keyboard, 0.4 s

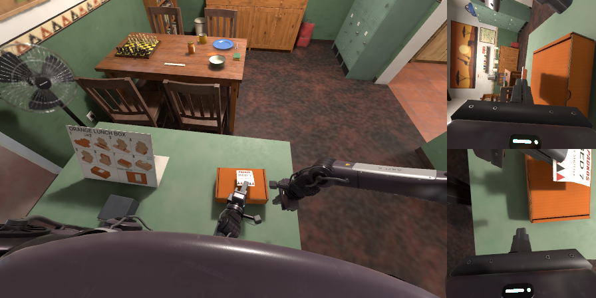R 220 714 217, -24 97 0, 4 0 100, 0. L 96 692 285, 38 28 88, -1 95 -30, 0. Base. Camera 851, 0 83 56, 100 0 0

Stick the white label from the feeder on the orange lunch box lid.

R> a2 r2 w100 L> d7 f38 s3
